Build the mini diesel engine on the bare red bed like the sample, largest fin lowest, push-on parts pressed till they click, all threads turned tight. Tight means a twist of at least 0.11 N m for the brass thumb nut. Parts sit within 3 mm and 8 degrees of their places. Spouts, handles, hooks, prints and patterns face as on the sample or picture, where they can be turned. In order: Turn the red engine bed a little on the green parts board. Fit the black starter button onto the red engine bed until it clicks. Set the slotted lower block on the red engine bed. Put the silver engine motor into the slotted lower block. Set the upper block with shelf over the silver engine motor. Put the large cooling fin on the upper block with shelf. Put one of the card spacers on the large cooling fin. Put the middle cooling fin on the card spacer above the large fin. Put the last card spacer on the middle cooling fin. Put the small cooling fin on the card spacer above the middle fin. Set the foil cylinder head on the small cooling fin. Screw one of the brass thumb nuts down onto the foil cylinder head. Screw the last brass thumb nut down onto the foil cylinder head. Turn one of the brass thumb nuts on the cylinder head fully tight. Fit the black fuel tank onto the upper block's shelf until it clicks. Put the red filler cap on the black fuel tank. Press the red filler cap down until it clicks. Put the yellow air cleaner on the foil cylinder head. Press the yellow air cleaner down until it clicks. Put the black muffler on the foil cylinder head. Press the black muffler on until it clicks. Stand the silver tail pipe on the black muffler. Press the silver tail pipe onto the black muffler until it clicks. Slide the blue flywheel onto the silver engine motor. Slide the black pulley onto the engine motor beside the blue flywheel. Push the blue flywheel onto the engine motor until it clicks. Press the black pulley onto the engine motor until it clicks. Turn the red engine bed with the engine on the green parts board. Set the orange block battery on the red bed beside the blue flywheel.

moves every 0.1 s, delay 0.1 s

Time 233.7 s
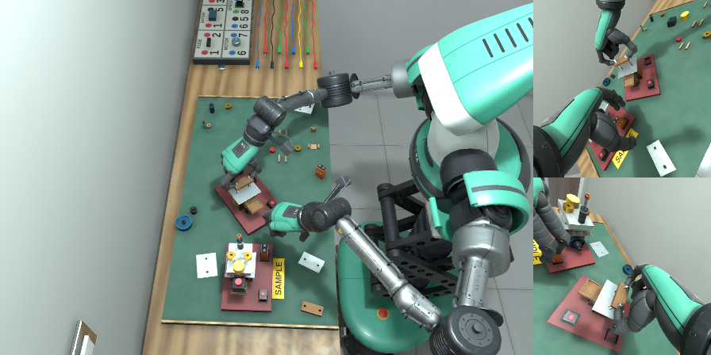C556 R479760426502600497416500445031t515516609i516577609m506545563r490543556l478542551e546750500 L510760389501600499586499448063t515493624i524414625m507415625r490460566l478461560e582711309

R501504500
R501509500
R500514500
R500515500
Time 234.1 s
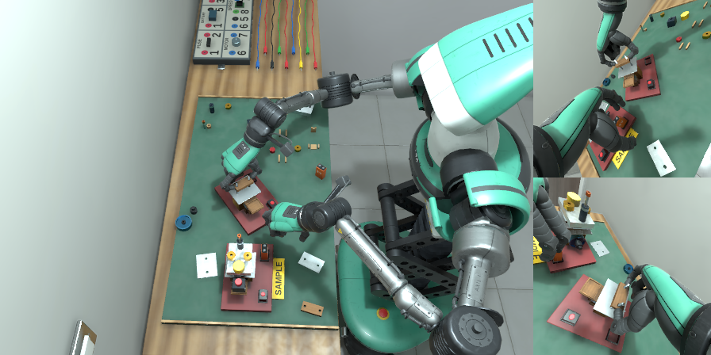C556 R479763426502600497416500445031t515516609i516578609m506545563r490543556l478542551e547752500 L510760389501600499586499448063t515493624i524414625m507415625r490460566l478461560e582711309

R500513501
R500508500
hold
hold
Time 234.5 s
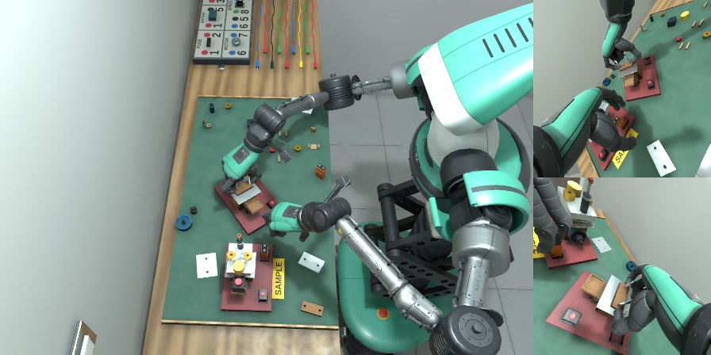C556 R479767426502600497416500445031t515516608i516577609m506545563r490543556l478542551e548753501 L510760389501600499586499448063t515493624i524414625m507415625r490460566l478461560e582711309

hold
Rt500504499i500496499
Rt501500500i500499500
Rt500499502i500501502
Rt500499503i500501503
